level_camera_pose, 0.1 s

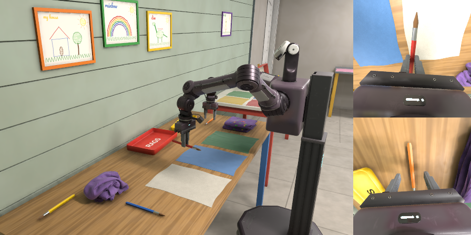R 256 670 2082, 0 100 0, 87 0 -48, 63. L 44 564 1322, 0 100 0, -66 0 -75, 12. Base. Camera 1486, 0 31 95, 100 0 0
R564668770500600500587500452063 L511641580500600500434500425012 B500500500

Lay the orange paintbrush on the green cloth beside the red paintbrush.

R564671770500600500588500452040 L511641580500600500434500425009
